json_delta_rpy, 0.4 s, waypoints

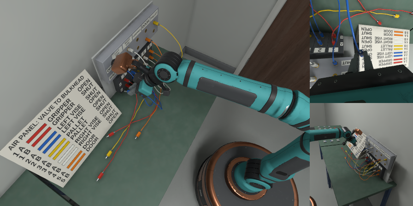R 767 229 228, 54 33 -77, -51 86 1, 14. Camera 429 518 897, 29 -39 -87, -78 -62 2

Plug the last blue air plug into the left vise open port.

{"arm": {"position": {"x": 62.9, "y": -71.4, "z": 40.0}, "rotation": {"roll": -0.4, "pitch": -0.9, "yaw": -21.3}, "grip": 0.00}}
